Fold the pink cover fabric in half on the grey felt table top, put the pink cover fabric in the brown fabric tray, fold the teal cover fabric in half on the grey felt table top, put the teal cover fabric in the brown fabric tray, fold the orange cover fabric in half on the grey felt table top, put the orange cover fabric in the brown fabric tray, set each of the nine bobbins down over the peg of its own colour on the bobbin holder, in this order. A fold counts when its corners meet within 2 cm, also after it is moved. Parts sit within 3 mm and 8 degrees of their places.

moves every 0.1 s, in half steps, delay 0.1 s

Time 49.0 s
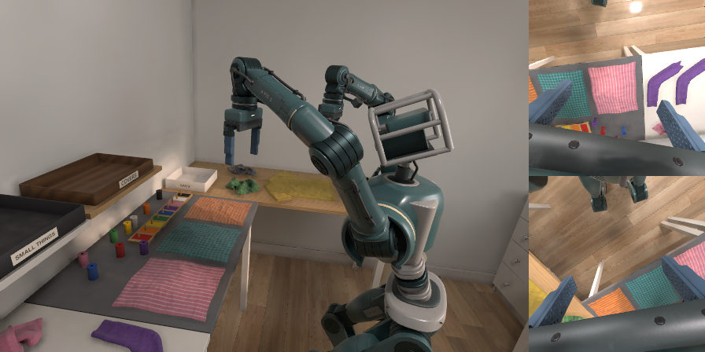C521 R562561506500600499453499412110e619531547 L493560441500600500452500412110e541539394

hold
R500496500 L500496500
R500486500e500486500 L500486500e500486500
R500472500e500470500 L500472500e501470498
R500458500e500460500 L500458500e500458500
R500448500e499456497 L500448500e500456504
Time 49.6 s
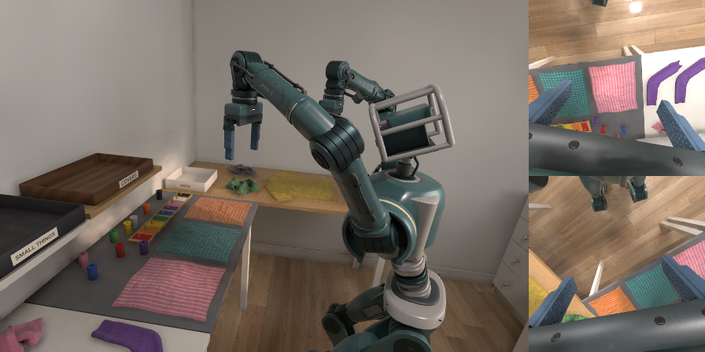C521 R562556506500600499453499412110e619528547 L493555441500600500452500412110e541536394

R500450500e499456497 L500450500e500456504
R500454500e498458499 L500454500e501458503
R500458500e500460500 L500458500e500458500
R500460500e500458500 L500460500e500458500
R500462500e502458501 L500462500e501458498
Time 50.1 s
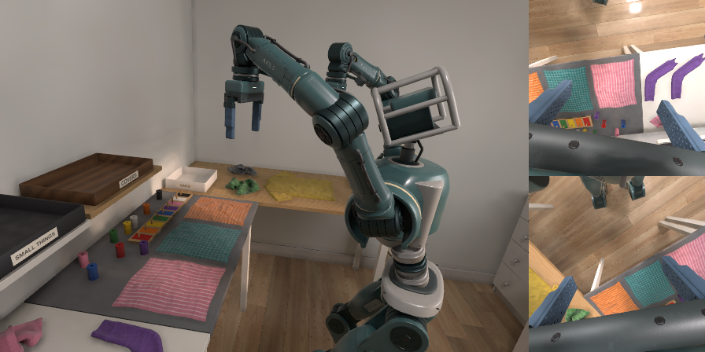C521 R562543506500600499453499412110e619516546 L493542441500600500452500412110e541524395

R500460500e500458500 L500460500e501458498
R500460500e500458500 L500460500e498460499
R500460500e500460500 L500460500e498460499
R500460500e500460500 L500460500e500460500
R500466500e501460503 L500466500e500460496
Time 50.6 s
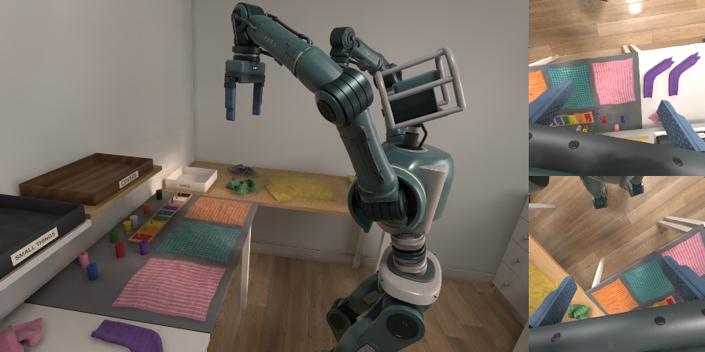C521 R562532506500600499453499412110e619505546 L493531441500600500452500412110e541513395

R500478500e502466505 L500478500e500468491
hold
hold
hold
hold
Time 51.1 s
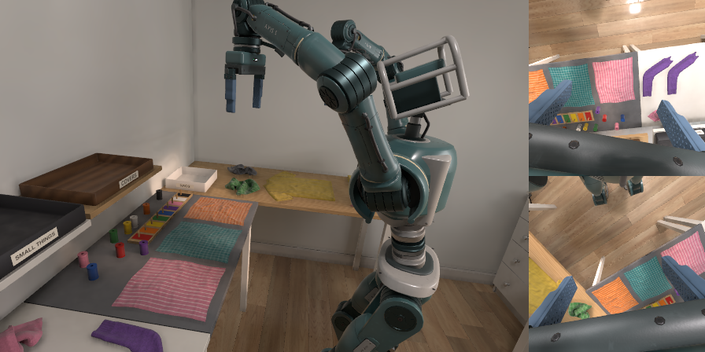C521 R562528506500600499452499412110e619499547 L493528441500600500452500412110e541507393

hold
hold
L500502496500502500500
L499506488500504500500
L498514477498508499500
L496522467498512499500
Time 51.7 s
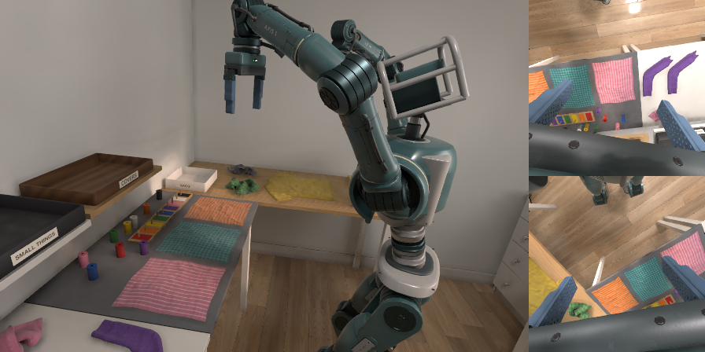C521 R562528506500600499453499412110e619499547 L493529439500600500450500413110e541507392

L497532459498518499500e507514461
L499540451496522498500e511516454
L501548443496528498500e508526446
L501560441498534499500e507536439
L506574441499538497500e507544435
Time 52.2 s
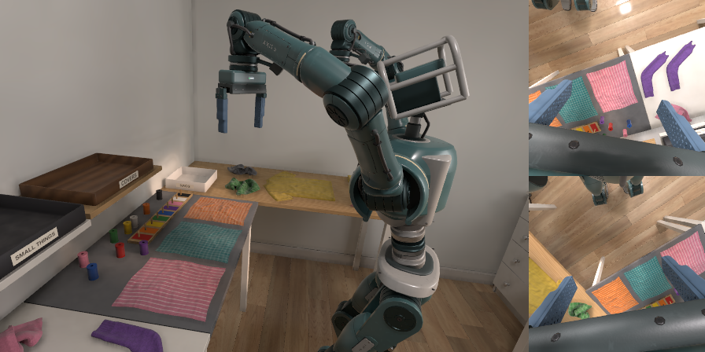C521 R562528506500600499453499412110e619499547 L492539426500600498433498425110e542512381

L510586443500540496500e506554432
L510594447503540495500e504564431
L509604458506540496500e502576435
L510612469511536496500e500586438
L509616482513530495500e497594445
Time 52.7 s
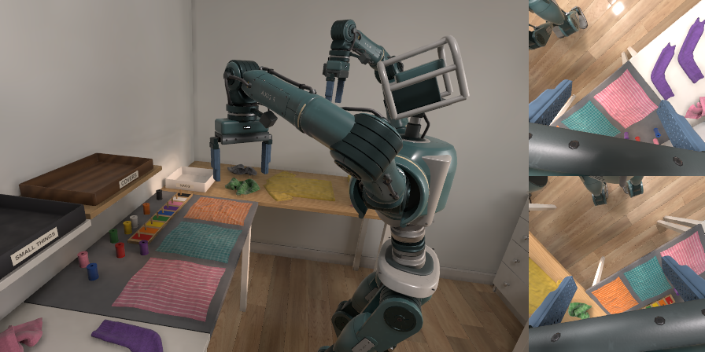C521 R562528506500600499453499412110e619499547 L494565412503600500411502455110e544528363

L505618494515522496500e492600456
L505622503515518496500e492606465
L504624511515516496500e489612477
L505622518511516496500e489614486
L508622526508520497500e485612499
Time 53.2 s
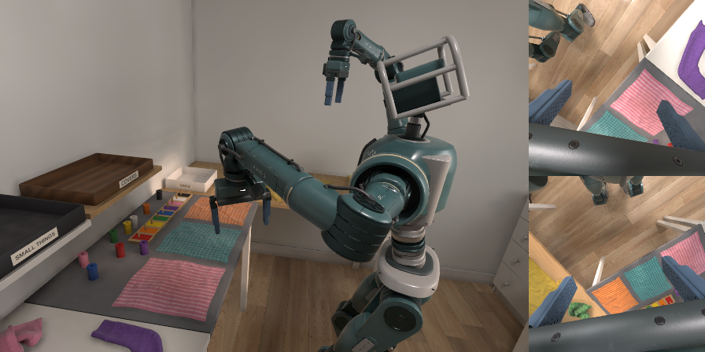C521 R562528506500600499453499412110e619499547 L496598412508599513404511474110e542557351

L511620534504524497500e483612512
L512614541498526499500e479610525
L514606551495530502500e477600535
L516596559495534502500e474588545
L518582566496536505500e473576552
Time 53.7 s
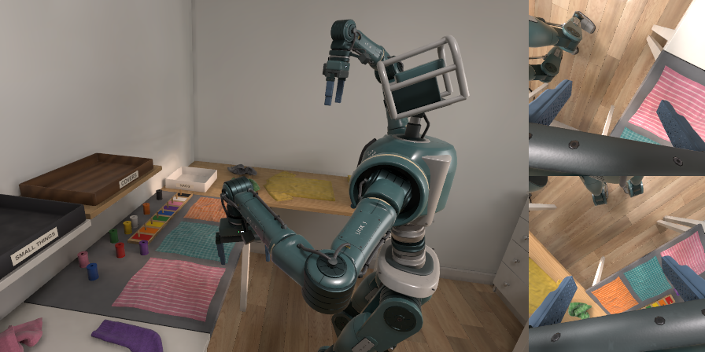C521 R562528506500600499453499412110e619499547 L499629423512599511401512499110e536586356

L518568568495536506500e474566554
L518554570496534509500e475558557
L517542568495534511500e478548556
L517534563497530512500e480538552
L515524558498526510500e482530547
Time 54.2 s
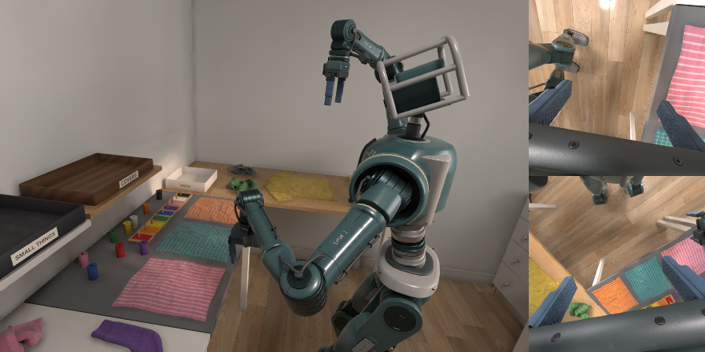C521 R562528506500600499453499412110e619499547 L503645442507600502405506531110e529604371

L514518549498524508500
L511512538499518506500
L509508528499512506500
L506504516500508504500
L501500507
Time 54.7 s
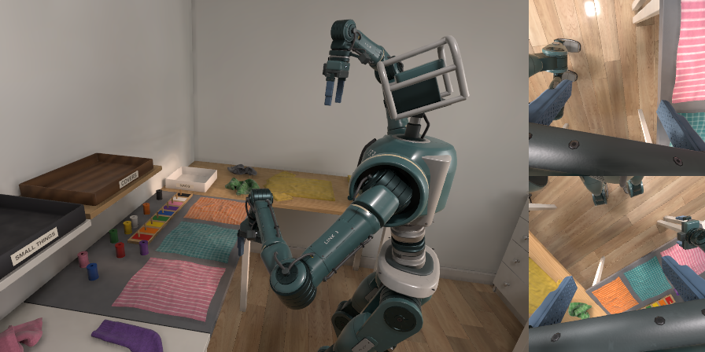C521 R562528506500600499453499412110e619499547 L506649453500600500412500547110e526610382

hold
L500500500
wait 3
R499502497498502499500
R497506496496504498500
R495510496495508496500
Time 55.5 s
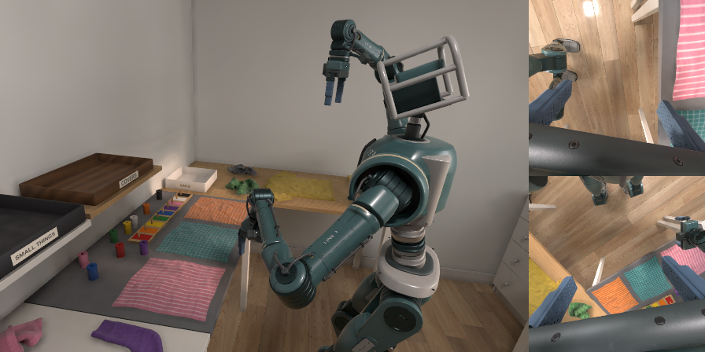C521 R562528505500600498452499412110e619499547 L506649453500600500412500548110e526610382

R494514493495510496500
R494518490494512493500e482508509
R493522488491516491500e478512514
R491524487489518490500e478512514
R492526485490522489500e477514511
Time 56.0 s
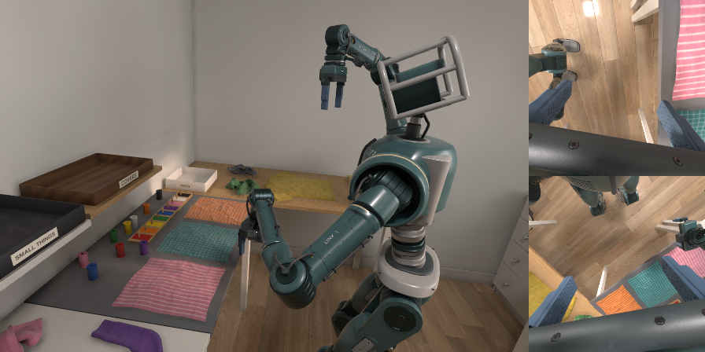C521 R560532503505600493443497418110e615500549 L506649453500600500412500547110e526610382

R493530481489524486500e474516512
R492532479488526483500e471518515
R491534476487530481500e468520516
R492536474486532478500e467524518
R495538473486534473500e465526517
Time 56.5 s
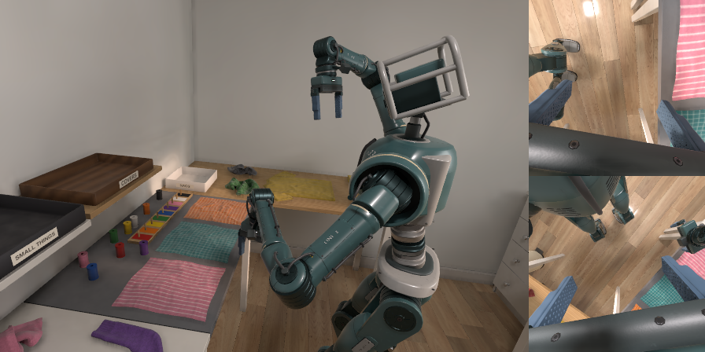C521 R558541498516596479425499434110e608505552 L506649453500600500412500547110e526610382

R496538471488538470500e465530519
R498538468489540468500e462534520
R499538464488540464500e462538520
R502536463491542458500e460540519
R505534462493544455500e460544519
